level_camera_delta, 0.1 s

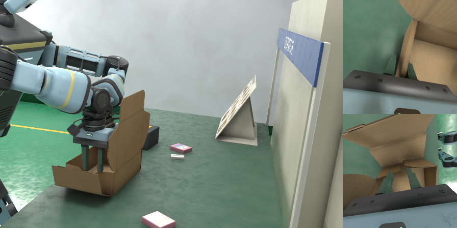R -192 470 1165, 3 100 0, -95 3 30, 38. L -132 525 1392, 46 88 -12, -25 1 -97, 21. Base. Camera 552, 2 24 97, 100 -9 0

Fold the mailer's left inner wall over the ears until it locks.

R497513499500500504499 L503494505503501496499 B500500500
